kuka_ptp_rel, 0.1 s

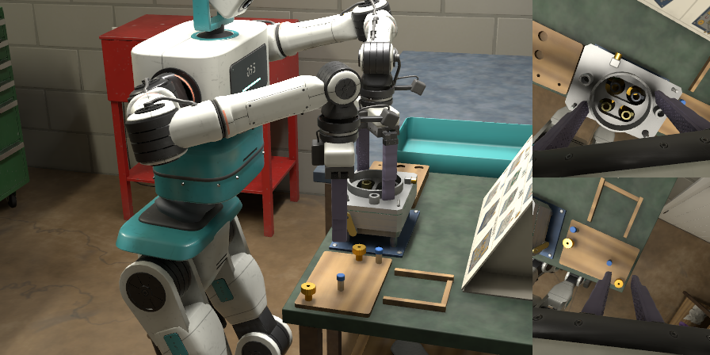R joints 110 64 -96 100 -79 100 -161, 446 -351 148, 0 0 -100, 30 -95 0, 38. L joints 104 4 -95 83 105 -88 114, 432 -46 112, 0 0 -100, 59 -81 0, 128. Torso joints 357. Base. Camera 826 -1628 794, -34 86 -38, 93 36 -4

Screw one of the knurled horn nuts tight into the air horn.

R: PTP_REL {A1 -0.03, A2 0.33, A3 -0.02, A4 0.34, A5 -0.07, A6 -0.05, A7 0.50}
L: PTP_REL {A1 0.15, A2 0.05, A3 0.11, A4 0.19, A5 0.11, A6 -0.10, A7 0.16}
